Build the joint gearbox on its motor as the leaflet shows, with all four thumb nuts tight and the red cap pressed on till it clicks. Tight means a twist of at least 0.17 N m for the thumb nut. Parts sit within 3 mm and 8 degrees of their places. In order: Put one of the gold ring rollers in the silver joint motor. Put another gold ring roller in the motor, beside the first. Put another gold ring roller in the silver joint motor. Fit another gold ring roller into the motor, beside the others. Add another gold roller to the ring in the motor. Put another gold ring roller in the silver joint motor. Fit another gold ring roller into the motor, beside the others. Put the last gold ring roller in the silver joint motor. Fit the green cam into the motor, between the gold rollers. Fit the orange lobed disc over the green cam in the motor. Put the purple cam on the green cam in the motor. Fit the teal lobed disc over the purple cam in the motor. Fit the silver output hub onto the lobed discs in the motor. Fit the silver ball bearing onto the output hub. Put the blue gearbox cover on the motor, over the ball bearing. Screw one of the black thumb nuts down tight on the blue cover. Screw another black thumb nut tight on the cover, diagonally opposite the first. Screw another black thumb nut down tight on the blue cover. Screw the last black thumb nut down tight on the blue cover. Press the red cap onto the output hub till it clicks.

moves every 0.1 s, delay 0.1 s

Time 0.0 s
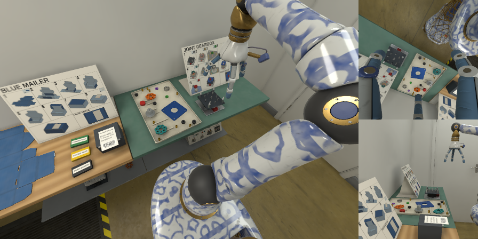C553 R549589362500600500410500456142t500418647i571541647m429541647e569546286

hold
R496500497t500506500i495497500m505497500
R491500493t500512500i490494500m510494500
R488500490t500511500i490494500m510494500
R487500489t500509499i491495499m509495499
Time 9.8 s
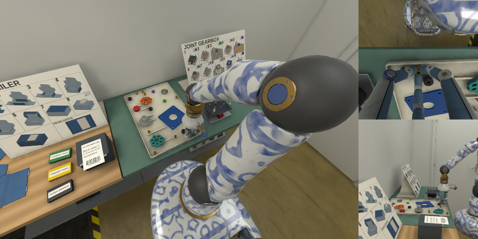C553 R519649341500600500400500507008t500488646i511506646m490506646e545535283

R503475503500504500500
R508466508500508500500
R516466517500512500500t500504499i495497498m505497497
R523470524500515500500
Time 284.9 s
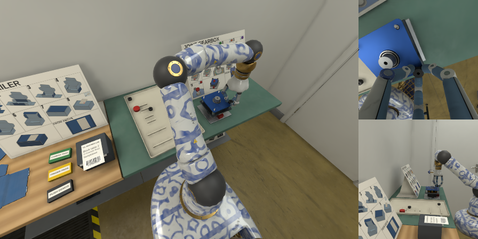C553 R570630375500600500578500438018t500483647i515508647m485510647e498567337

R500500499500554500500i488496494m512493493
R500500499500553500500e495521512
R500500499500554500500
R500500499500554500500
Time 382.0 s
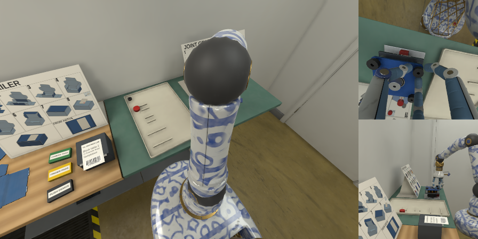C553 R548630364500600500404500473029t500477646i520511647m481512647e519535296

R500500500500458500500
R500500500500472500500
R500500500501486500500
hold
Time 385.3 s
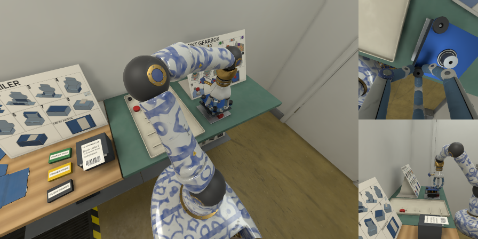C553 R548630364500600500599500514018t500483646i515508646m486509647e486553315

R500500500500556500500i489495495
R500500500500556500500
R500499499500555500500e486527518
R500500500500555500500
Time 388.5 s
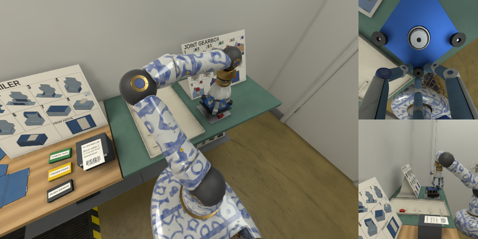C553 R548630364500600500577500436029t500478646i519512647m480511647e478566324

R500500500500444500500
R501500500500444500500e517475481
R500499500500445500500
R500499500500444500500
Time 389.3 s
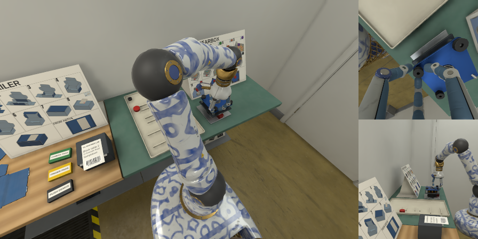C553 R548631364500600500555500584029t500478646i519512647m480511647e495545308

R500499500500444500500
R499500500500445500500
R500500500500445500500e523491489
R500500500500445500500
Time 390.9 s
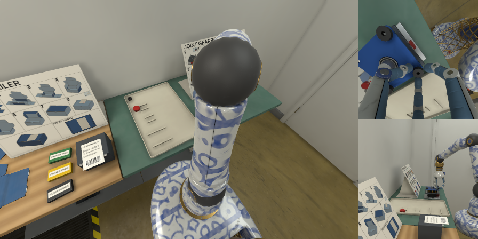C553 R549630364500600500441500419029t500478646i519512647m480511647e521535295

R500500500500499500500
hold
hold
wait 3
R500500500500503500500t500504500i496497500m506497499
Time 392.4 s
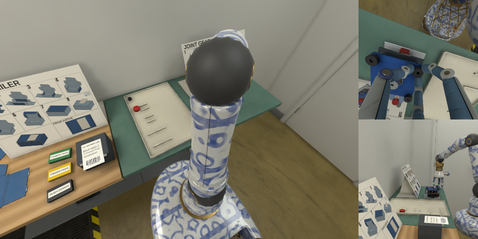C553 R548630364500600500401500484019t500482646i515508646m485509646e519535296

R500499500500556500500i490496495
R500499500500556500500
R500499500500555500500e486503506
R500499500500555500500
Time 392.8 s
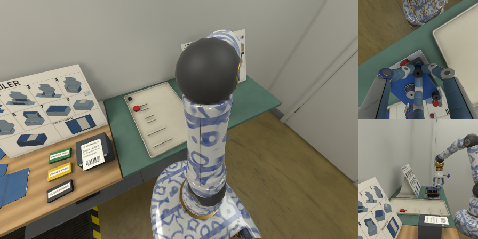C553 R548630364500600501429499570018t500482646i515508646m486509646e513536298

R500500500500556500500e479506509
R500500499500556500500
R500499500500555500500e474511513
R500499499500556500500
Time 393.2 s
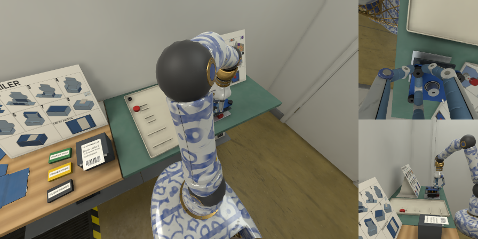C553 R548631364500600500495500600018t500482646i515508646m486509646e506539301

R500500500500555500500e472516516
R500500500500556501500
R500499500500556500500e473521519
R500499499500554500500
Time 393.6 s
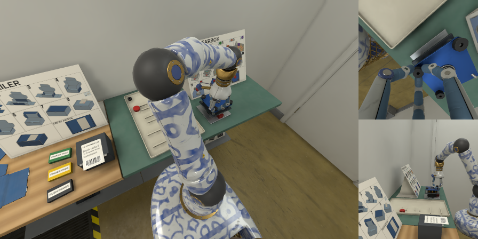C553 R548631364500600500579500562018t500483646i515508646m486509646e491548310

R500500499500555500500e476524519
R500500500500556500500
R500499500500555500500
R500499500500556500500e483527519
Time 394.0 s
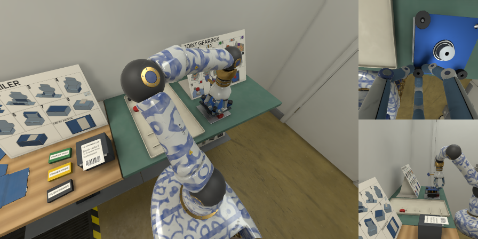C553 R548630364500600500599500483018t500483646i515508646m486510646e482558318

R500500500500556500500
R500500500500556500500
R500499499500555500500e490527517
R500500500500555500500
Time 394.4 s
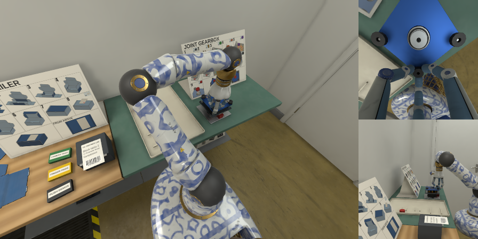C553 R548630364500600500561500421018t500483646i515508646m486510646e477567324

R500500500500555500500i489497495m510493495
R500499500500556500500e495526516
R500499500500555500500
R500500500500556500500e499525514
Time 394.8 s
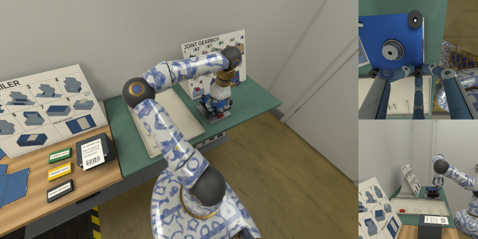C553 R548631364500600500471500404019t500483646i516508646m486510646e474582333

R500500500500553500500
R500499500500541500500
R500499500500528500500e502512507
R500500499500514501500
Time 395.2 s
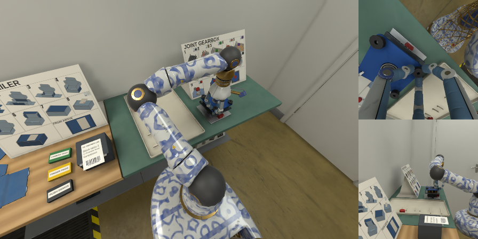C553 R548630364500600501419501441018t500483646i515508646m486509646e474588336

R500500500500504501500
hold
hold
R500499500500497500500t500504499i494498498m505497498
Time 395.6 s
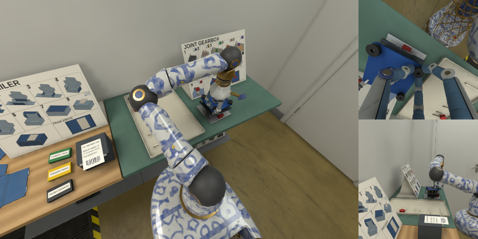C553 R548630364500600501412500452018t500483646i515508646m486509646e475589337

R500499500500493500500t500501500i499500500m500500501
R500499500500486500500t500499500i501500500m499500500
R500500500500478499500t500498499i501501499m499501499
R500500500500464499500t500498499i502501499m499501499e498487492
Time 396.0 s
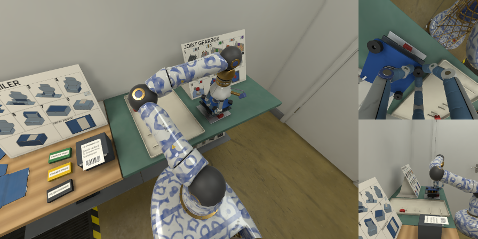C553 R548630364500600501421500438022t500481646i517509647m484509647e474587336

R500500500500451500500t500498500
R500500500500446500500m499501500e501477487
R500499499500445500500m498501500
R500499499500444500500e503476485
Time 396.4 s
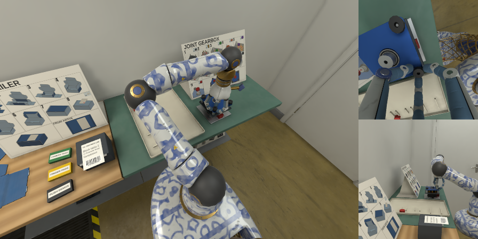C553 R548630364500600500482500402025t500479646i518510646m483511646e475577330

R500499500500444500500
R499499501500445499500t500499501i501501501m499500501
R500499500500444499500e508475483
R500500499500444500500m499500500
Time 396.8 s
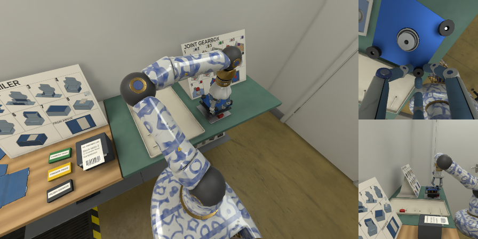C553 R548630364500600500562500422027t500478646i519510646m481511647e478566323

R500500500500445500500
R500499500500445500500e515475483
R500499500500445500500
R500500500500444500500
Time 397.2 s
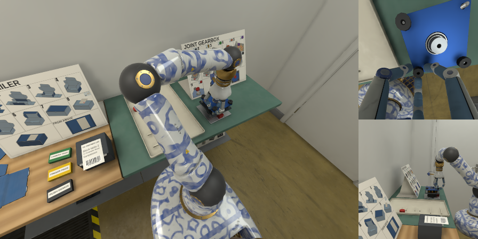C553 R548630364500600500600500494028t500478647i519511647m481511646e485554315

R501500500500445500500e521477482
R500499500500445500500
R500499500500444500500
R500499500500445500500e527482483
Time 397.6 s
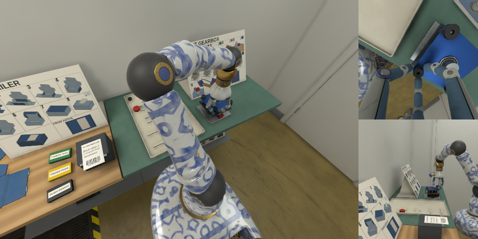C553 R548631364500600500570500571028t500478647i519511647m481511646e496544307

R500500500500446500500
R500500500500445500500
R500499500500445500500e525489488
R500499500500445500500
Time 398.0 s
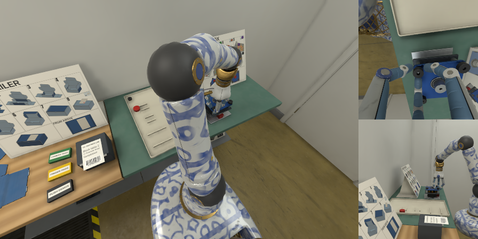C553 R548631364500600500494499600028t500478647i519511647m481511646e507538301

R500500500500445500500
R501500500500445500500
R500500500500445500500e512497495
R499500500500444500500
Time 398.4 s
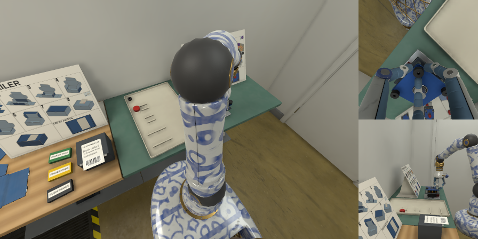C553 R548631364500600500429500570028t500478647i519511647m481511646e514536298

R500500500500444500500
R500499500500445500500
R500499500500445499500
R500500500500444500500
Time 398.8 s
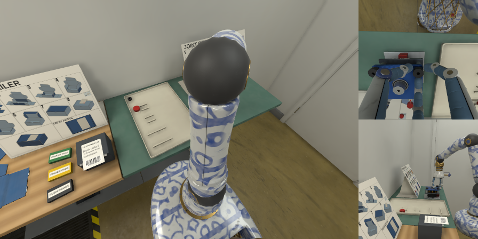C553 R548631364500600500402500482028t500478647i519511647m481511646e520535296

R500500500500447500500
R500500500500459500500
R500500500500473500500
R500500500500486500500
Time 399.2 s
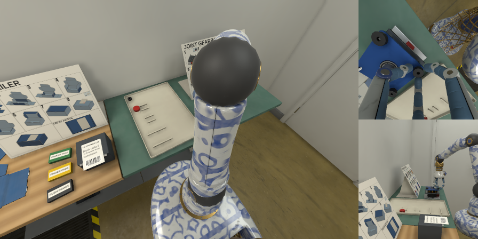C553 R549631364500600500436500423028t500478647i519511647m481511646e521535295

hold
hold
hold
hold
hold
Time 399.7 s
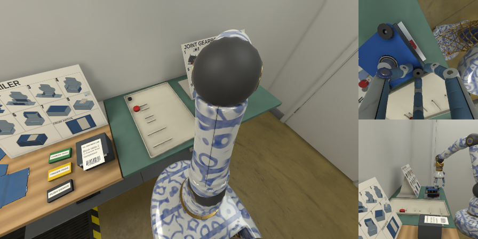C553 R548631364500600500442500418028t500478647i519511647m481511646e522535295

hold
R500499500500503500500t500506500i496498500m504498500e496501501
R500499500500507500500
R500500500500514500500t500506500i495497500m504498500
R500500500500522500500t500500499i495497500m504498500
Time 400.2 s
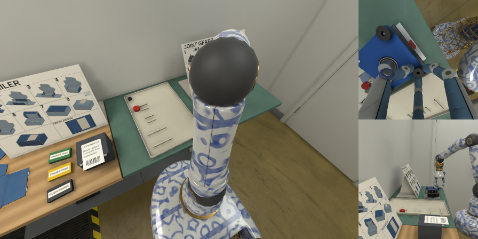C553 R549630364500600500433500426022t500482648i516509647m484510647e520535295

R500500500500536500500t500504498i497499499m502498499
R500500500500549500500t500507497i493497496m506496497
R500500500500554500500t500511496i489495494m509493495
R500500500500555500500i488495494m510492494
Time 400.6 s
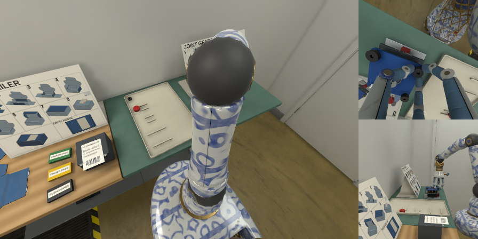C553 R548630364500600500401500483019t500483647i515508647m485510646e519535296

R500500500500555500500e490501504
R500500500500555500500
R500500500500556500500
R500499500500556500500e486504505
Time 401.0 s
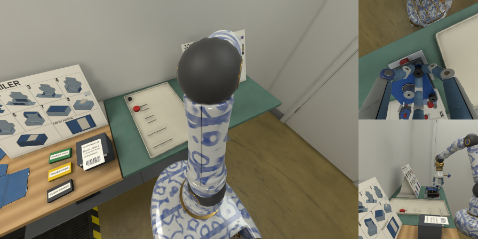C553 R549631364500600500416500554018t500483647i515508647m485510646e516536297

R500499500500555500500
R500500500500555500500e480506508
R500500500500556500500m509491495
R500500500500555500500e475510512
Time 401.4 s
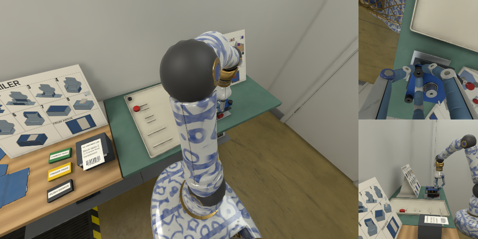C553 R548631364500600500495500600018t500483647i515508647m485510646e507539301

R500500500500556500500
R500500500500555500500e472515516
R501500500501554500500
R501500500500556500500e472521518
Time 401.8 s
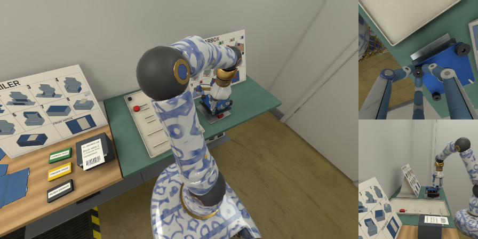C553 R548631364500600500571500570018t500483647i515508647m485509646e495545308

R500500500500555500500
R500500500500556500500
R501500499500555500500e478525520
R501500500500554500500
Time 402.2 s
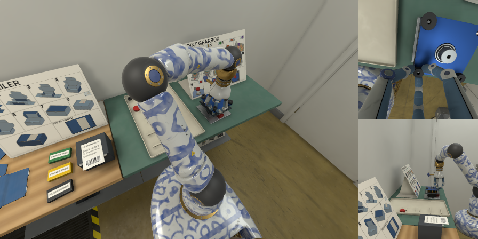C553 R548630364500600500600500493018t500483647i515508647m485509646e484555316

R500500499500555500500
R500500499500555500500e485527519
R500500500500555500500i488496494m509491494
R500500499500555500500
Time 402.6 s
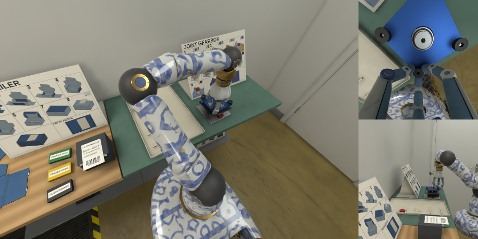C553 R548631364500600501562500421018t500483647i515509647m485509646e477567324

R500500499500555500500e492527517
R500500500500555500500
R500500500500555500500
R500500499500556501500e497526515
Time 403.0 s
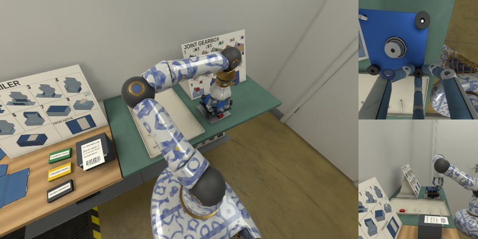C553 R548631364500600501482501402018t500483647i515509646m485509646e474578331

R500500500500556501500
R500500500500553500500
R500500500500542500500e500519510
R499500500500527501500
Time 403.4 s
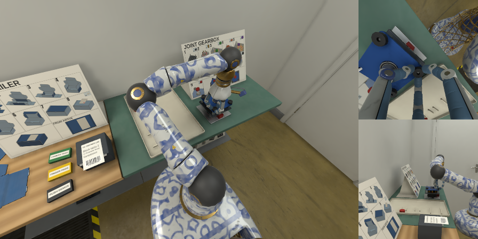C553 R548631364500600501420501441018t500483647i515509646m485509646e474588336

R500499500499514501500
hold
hold
R500500500500500500500
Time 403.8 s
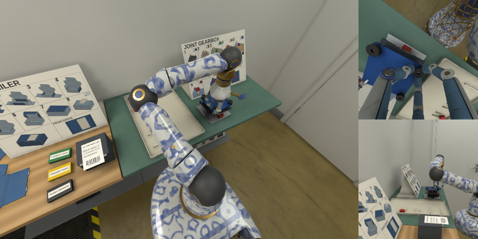C553 R548630364500600500413500451018t500483647i515509646m485509646e474589337

Rt500507497i492496496m507494496
R499499500500497500500t500502499i497499499m503498499
R499499500500493500500t500499500i501500500m499500500
R500500500500486500500t500499500i501501500m499501500
R500500500500478500500t500499500i501501500m498501500
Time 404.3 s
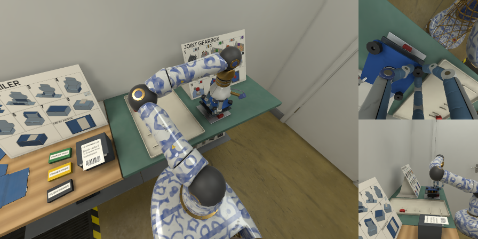C553 R548631364500600500419500442022t500481647i516510647m483509647e474588336

R500499500500467500500t500498500i502501500m498501500e499488493
R500500500500457500500t500497500i503501500m497502500
R500500500500452500500t500497500m499501500
R500499500500452500500e501480488
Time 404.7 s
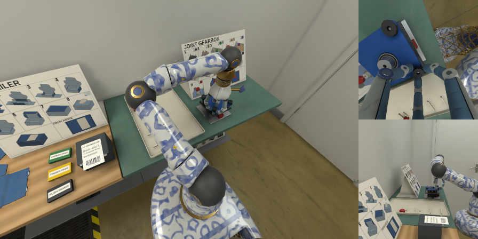C553 R548631364500600500458500409027t500479647i518511647m481511647e474583334

R500499500500451500500t500499499
R500500500500451500500
R500499500501452500500e504478486
R500499500501454500500
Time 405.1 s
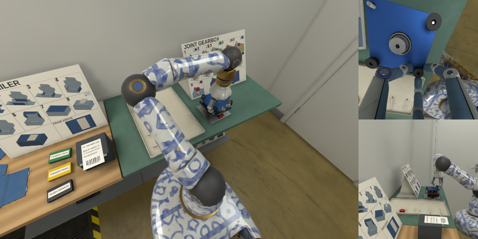C553 R548631364499600500538501408029t500477647i519511647m481511647e476571327

R500500500500462499500m499500500
R500500499500473499500
R500500500500486500500
R500499500500496500500
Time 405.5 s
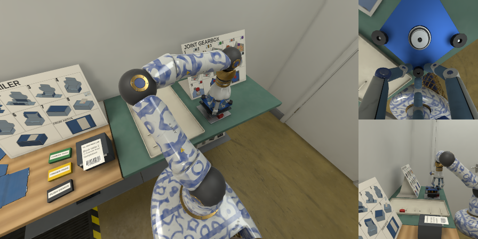C553 R548631364500600500573500431029t500477646i519511647m480511647e478565323

hold
hold
R501500500
hold
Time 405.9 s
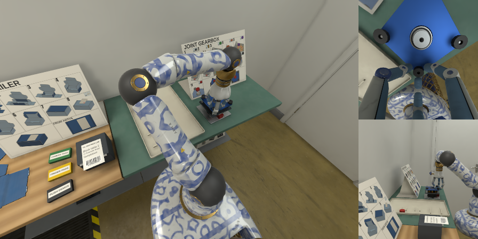C553 R548631364500600500573500432029t500477646i519511647m480511647e478565322

hold
hold
R500500500500503500500t500505500i495497500m505498500
R500500500500507500500
R501500500500514500500t500505500i495497500
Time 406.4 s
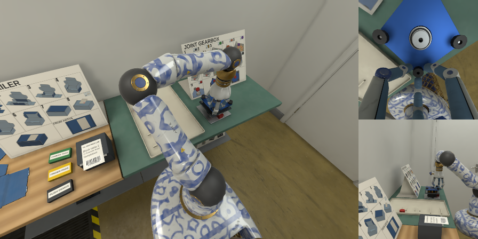C553 R548631364500600500572500431027t500478647i518511647m481511647e478565323

R501500500500521500500t500501500i499499500m505497500e496513509
R501500500500533500500t500503499i496498498m503498498
R500500500500543500500t500506497i492496496m507495496
R500500500500548500500t500510496i488494494m510492494e495523515
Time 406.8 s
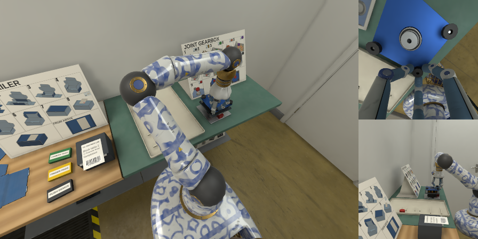C553 R549630364500600500537500407020t500481647i515508647m485510647e476572327

R500500501500549500500t500509496
R500500501500548500500i489496495m509491494
R501500500500548500500m508490494e499522513
R501500500500549500500m507489494
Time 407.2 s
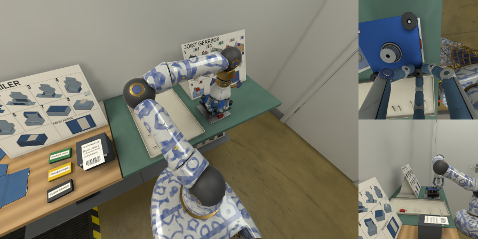C553 R548631364500600500474500403018t500482646i515507646m486511646e474579332

R500500501501547500500i488499495m506487494e501521512
R500500501501538500500i487501495m505485495
R500500501500526501500i487502495m504483495
R500499501500515501500
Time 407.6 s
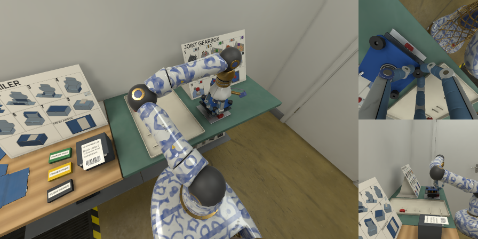C553 R548631364500600501417501444018t500483646i515505646m489514646e474589337

Ri487503495
hold
hold
Ri486503495
hold
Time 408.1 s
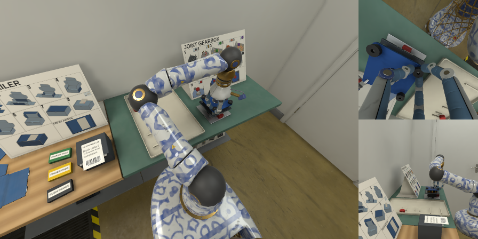C553 R548631364500600501413500451018t500483646i515506646m486511646e474589337

hold
R501500501500497500500t500504498i493500497m504494497
R501500501500493500500t500501500i499500500m500499500
R500500500500486500500t500499500i501500500m499500500
R500500500500479500500t500498500i501500500m499500500e499494496
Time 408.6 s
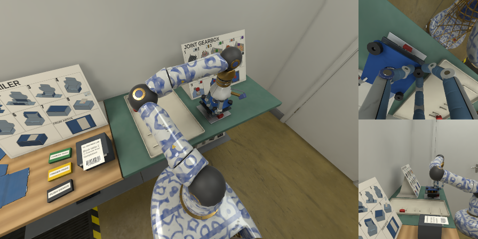C553 R548631364500600501419500442021t500482646i517507647m485512647e475588336

R500500500500471500500t500497500i501501500m498500500
R500500500500464500500t500497500i502501500m498501500
R500500500500460500500t500498500e500484491
R500499500500461499500i502501500
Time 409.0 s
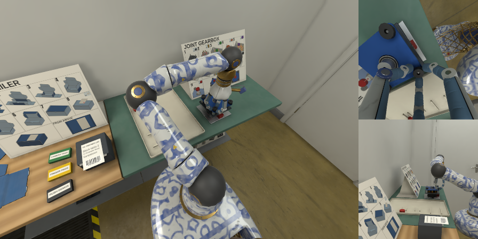C553 R548630364499600500458500409026t500479646i518508647m483512647e475582333

R500500500500467499500i501502500m499500500
R500499499500475500500t500499500m498499500
R500499500500487500500i500502500
R500500500500496500500
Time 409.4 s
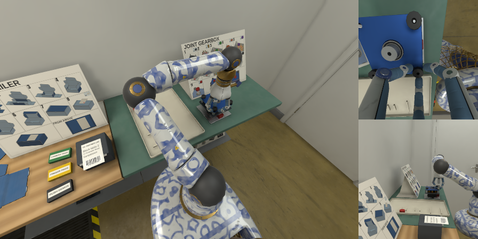C553 R548630364500600500494500400028t500478646i519510647m481512647e475577330

R500500500
hold
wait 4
Rt500504501i495497500m504497500
hold
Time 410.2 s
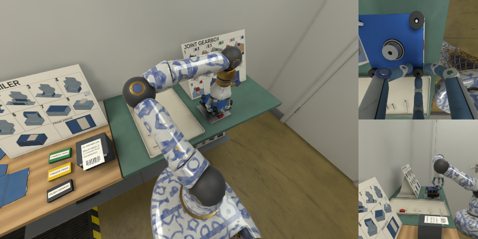C553 R548630364500600500495500400027t500479647i518511647m481511647e475576330

Rt500505500i495497500m505497500
Rt500506500i495497500m501499500
Rt500505498i494497497m506497497
Rt500510494i487492492m514492492
Rt500512493i484491490m516490491
